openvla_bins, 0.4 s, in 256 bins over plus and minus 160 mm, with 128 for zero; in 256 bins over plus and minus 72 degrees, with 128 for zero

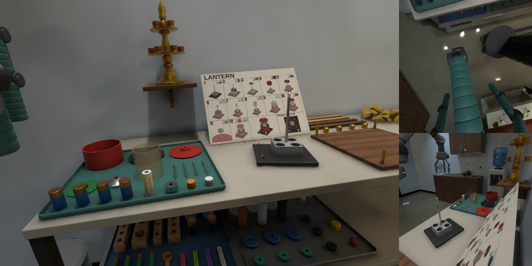R -176 8 138, 8 95 30, 79 -25 57, 128. Base. Camera 286, -7 -95 -30

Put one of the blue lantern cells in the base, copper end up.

106 91 244 130 157 137 255 128 128 128
